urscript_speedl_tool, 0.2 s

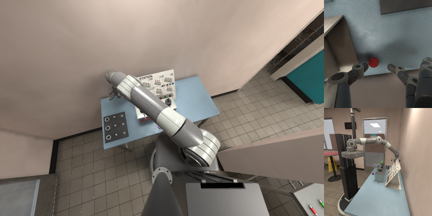R -372 882 578, -3 100 6, -99 -3 -10, 51, tips 0 -38 176, 30 120 161, 0 36 178, -30 125 157. Base. Head 0 63. Camera 944, 0 89 45, 100 0 0

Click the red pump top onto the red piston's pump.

speedl(in_tool([-0.043, -0.051, 0.039, -0.02, -0.01, -0.13]), a=5)
rq_move(168)
set_thumb([0.000, 0.000, 0.000])
set_index([0.000, 0.000, 0.000])
set_middle([0.000, 0.000, 0.000])
set_ring([0.000, 0.000, 0.000])
set_base([0.000, 0.000, 0.00])
set_head([0.00, 0.00])
